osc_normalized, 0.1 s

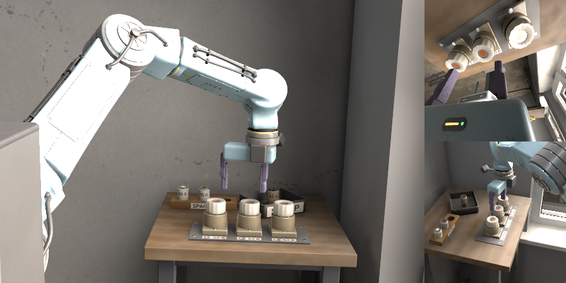R 565 -353 109, 0 0 -100, -23 -97 0, 71. Camera -555 -280 414, 98 3 -19, 3 -100 2

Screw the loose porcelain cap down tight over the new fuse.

[-0.098, 0.060, 0.110, 0.000, 0.000, 0.000, -1.00]
